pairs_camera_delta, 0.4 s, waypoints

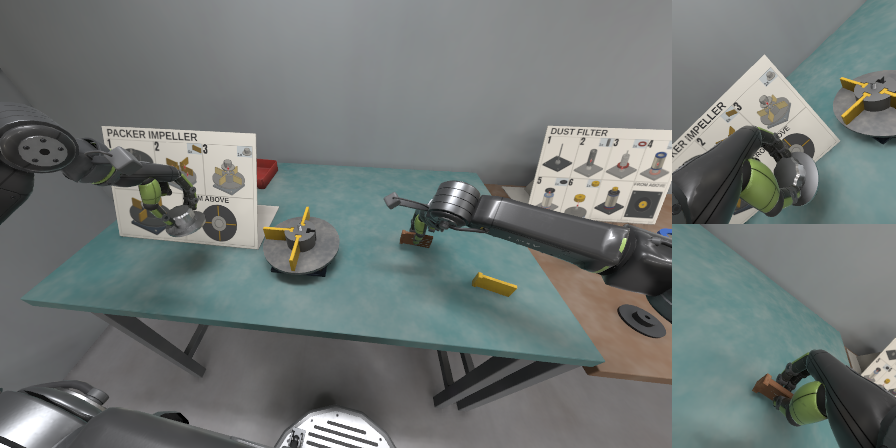R 214 37 592, 0 73 68, 26 -66 71, 1, tips 16 39 124, 25 55 125, 7 55 125, -10 42 56, -22 41 51. L -332 -26 475, 0 73 68, -24 66 -71, 39, tips 16 -19 124, 25 -72 125, 6 -74 126, -10 -43 56, -22 -42 51. Base. Head 12 43. Camera 479, 0 -73 -68

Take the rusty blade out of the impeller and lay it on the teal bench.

R: position x=+1 y=+16 z=+13 rotation rx=+1.6 ry=-0.4 rz=+0.1 grip=-1 thumb thumb_x=+2 thumb_y=+22 thumb_z=-10 index index_x=-4 index_y=-12 index_z=-5 middle middle_x=-2 middle_y=-12 middle_z=-7 ring ring_x=+0 ring_y=+0 ring_z=+0 little little_x=+1 little_y=-1 little_z=+1 | L: position x=+0 y=-1 z=-1 grip=-15 thumb thumb_x=+3 thumb_y=-43 thumb_z=-17 index index_x=-3 index_y=+22 index_z=-7 middle middle_x=-1 middle_y=+22 middle_z=-8 ring ring_x=+0 ring_y=+1 ring_z=+0 little little_x=+0 little_y=+0 little_z=+0 | base forward=+0 left=+0 turn_left=+0.0
